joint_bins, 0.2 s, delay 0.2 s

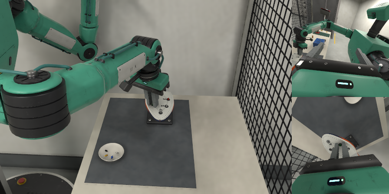R joints 95 22 -100 90 94 -69 7, 629 -7 172, 9 20 -97, -87 48 2, 11. L joints 35 32 24 130 -46 91 -4, 337 248 483, -10 -99 -7, -99 10 11, 110. Torso joints 643. Camera 670 -768 713, -7 82 -56, 100 7 -1

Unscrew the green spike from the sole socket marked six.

125 128 127 128 125 130 214 27 123 126 130 130 127 130 125 255 135
